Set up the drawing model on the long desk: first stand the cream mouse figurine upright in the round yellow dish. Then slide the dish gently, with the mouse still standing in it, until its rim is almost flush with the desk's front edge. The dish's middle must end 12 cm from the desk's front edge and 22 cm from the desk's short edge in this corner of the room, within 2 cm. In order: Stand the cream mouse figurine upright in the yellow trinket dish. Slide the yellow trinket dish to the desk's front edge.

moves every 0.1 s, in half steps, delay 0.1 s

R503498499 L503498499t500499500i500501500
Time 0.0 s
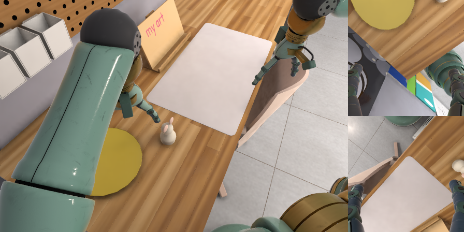C552 R558585349500600500405500468083t500451596i500549597e621550354 L483582313500600500595500532083t500550596i500451597e478556252

L507506505504498501500t500495500i500505500
L514520514510496506500
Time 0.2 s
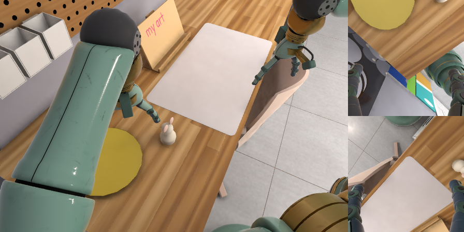C552 R558585349500600500405500469083t500451596i500549597e621550354 L483583313500600500595500532083t500549596i500451597e478556252

L522538528519492512500t500495500i500505500
L529554541527490514500t500496500i500504500e495520509
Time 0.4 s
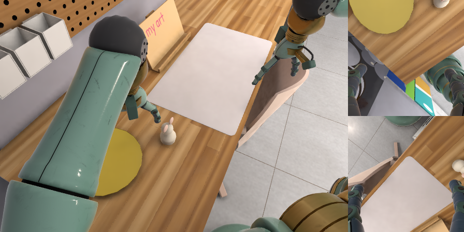C552 R558585349500600500405500468083t500451596i500549597e621550354 L484586315497600505594501534079t500545597i500455597e478557252

L533562547530488516500i500501500
L535566548530488516500t500488502i500520502
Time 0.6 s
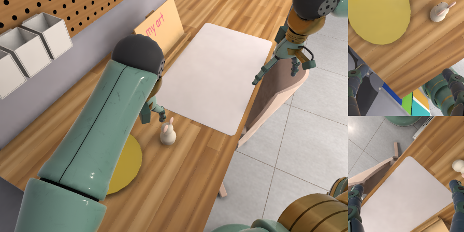C552 R558585349500600500405500468083t500451596i500549597e620550354 L488592321491598515593503538074t500542597i500458597e478559253

L535564550532488517500t500499500i500502500
L533564549532486517500t500489501i500520500e495506541
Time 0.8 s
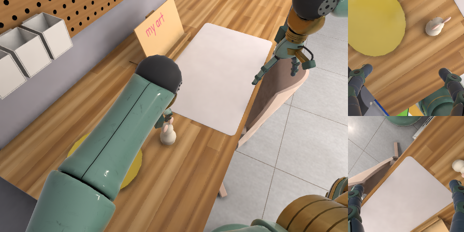C552 R558585349500600500405500468083t500451596i500549597e620550354 L491599326484595526591503542061t500537598i500465598e478560254

L533564547532486517500t500505498i500492498e496508550
L535566548532488517500e495516562
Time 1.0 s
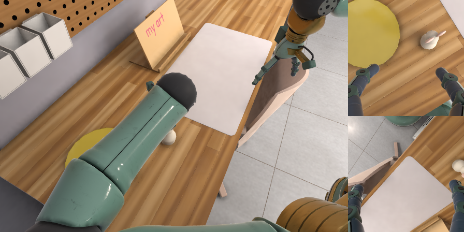C552 R558585349500600500405500468083t500451596i500549597e620550354 L494606332477591536588504548053t500534598i500471598e477560258

Re498498499 L531554542527492514500t500507499e500538556
L522536528518494509500e501558532
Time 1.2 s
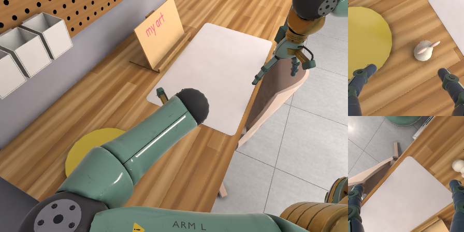C552 R558585349500600500405500468083t500450596i500549597e620550354 L498613337471585545586503551066t500540596i500463597e477562264

L513524516512494507500e501568513
L510520512510496506500e507570509
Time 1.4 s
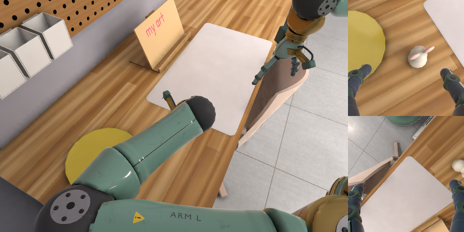C552 R558585349500600500405500468083t500450596i500549597e620550354 L499616340467581549585502553070t500541597i500460597e477568268

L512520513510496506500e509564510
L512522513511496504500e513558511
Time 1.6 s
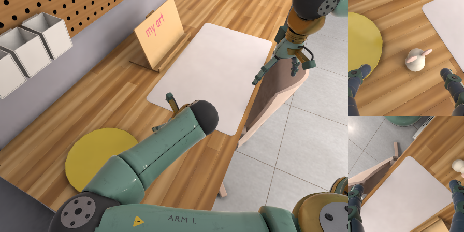C552 R558584349500600500405500468083t500450596i500549597e620550354 L500619341465578551584502554071t500541597i500459597e478575269

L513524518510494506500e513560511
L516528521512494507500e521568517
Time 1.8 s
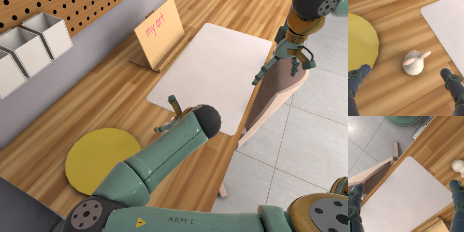C552 R558585349500600500405500468083t500450596i500549597e620550354 L501621343463576554583501556071t500541597i500459597e479581270

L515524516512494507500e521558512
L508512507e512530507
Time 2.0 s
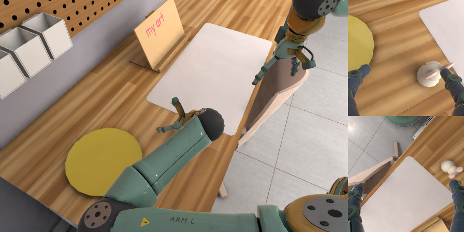C552 R558585349500600500405500468083t500450596i500549597e620550354 L503624346460572556582500558071t500541597i500459597e481588271

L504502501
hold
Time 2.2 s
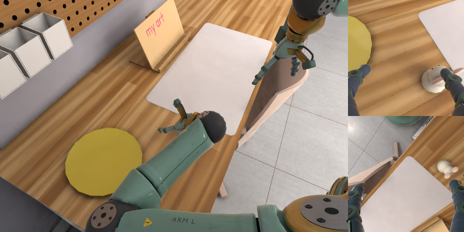C552 R558585349500600500405500468083t500450596i500549597e620550354 L503625346458571557581500559071t500541597i500459597e482592272

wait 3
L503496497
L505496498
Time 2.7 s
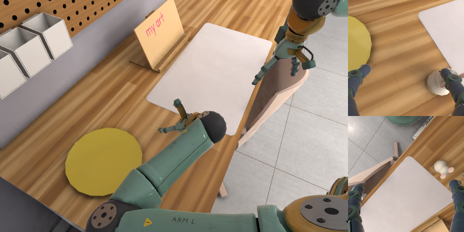C552 R558585349500600500405500468083t500450596i500549597e620550354 L503625346458571557581500559071t500541597i500459597e482592272

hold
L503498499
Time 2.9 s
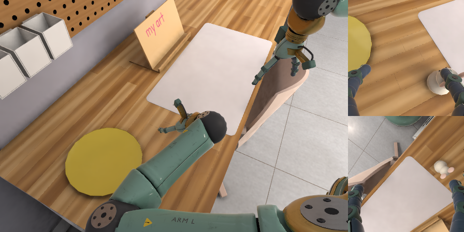C552 R558585349500600500405500468083t500450596i500549597e620550354 L504625346458571557581500558071t500541597i500459597e482592272

hold
L504498500t500495500i500505500
L520496503t500489501i500515501
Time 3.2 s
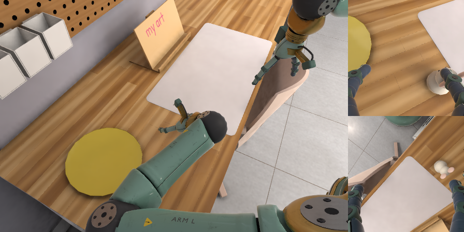C552 R558585349500600500405500468083t500450596i500549597e620550354 L504625346458571557581500558071t500541597i500459597e482592272

L537496510t500497500i500504500e520534525
L554494516t500488500i500520499e533554536
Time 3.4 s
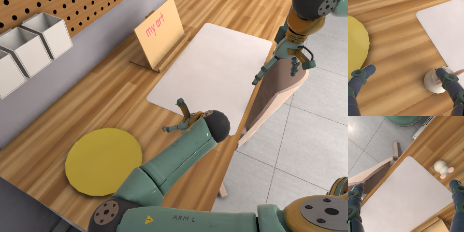C552 R558585349500600500405500468083t500450596i500549597e620550354 L506625347458571557581500558056t500534597i500467597e483593273

L563496520t500503499i500496499e546562543
L565502521t500503499e554564544
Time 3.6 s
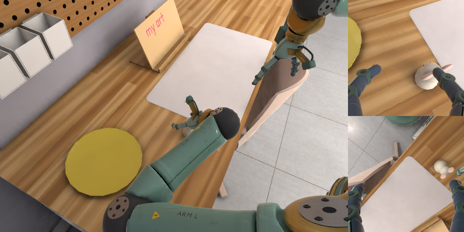C552 R558585349500600500405500468083t500450596i500549597e620550354 L512624349459571557581500558046t500530597i500474597e486598277

L562510517i500490500e557562535
L544532508e550556509
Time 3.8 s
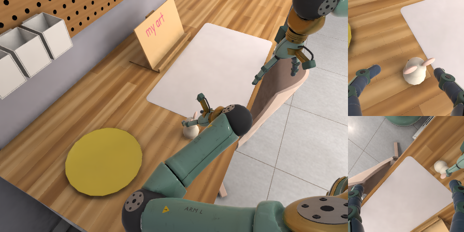C552 R558585349500600500405500468083t500450596i500549597e620550354 L519625351459571557581500558057t500535597i500467597e492605281

L520554499e542550480
L502562501e536546469
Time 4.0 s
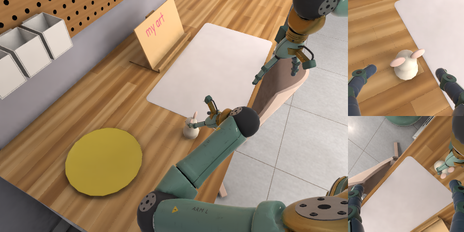C552 R558585349500600500405500468083t500450596i500549597e620550354 L523629352459571557581500559060t500536596i500465597e498611283

L492558510e533540474
L487542518e528528487
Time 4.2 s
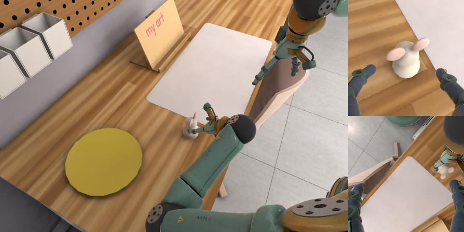C552 R558585349500600500405500468083t500450596i500549597e620550354 L522636352458571557581500559060t500536596i500465597e502616279

L482524525e522518498
L483510521e518512503
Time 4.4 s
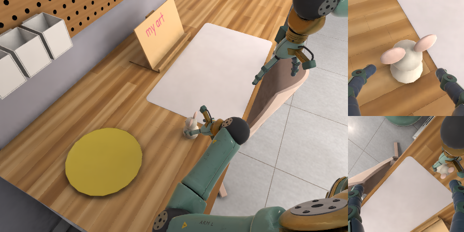C552 R558585349500600500405500468083t500450596i500549597e620550354 L520640355458571557581500559060t500536596i500465597e505620277

L491506512e514508503
L496502505e507504503
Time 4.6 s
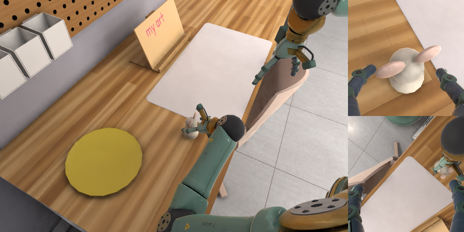C552 R558585349500600500405500468083t500450596i500549597e620550354 L519642357458571557581500559060t500536596i500465597e507621277

hold
hold
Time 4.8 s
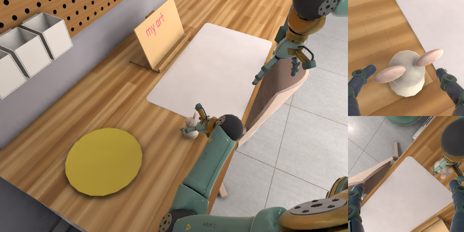C552 R558585349500600500405500468083t500450596i500549597e620550354 L518642358458571557581500559060t500536596i500465597e508621277

hold
L502498501t500487500i500510500
L501498503t500486500i500511500
Li500511500
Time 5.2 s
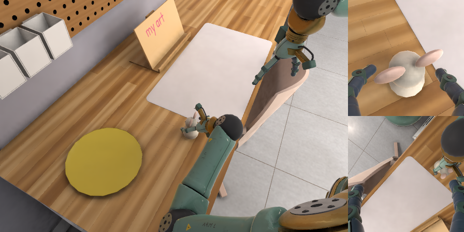C552 R558585349500600500405500468083t500450596i500549597e620550354 L518642358458571557581500559056t500533596i500466597e508621278

Li500511500
L501498498i500512500
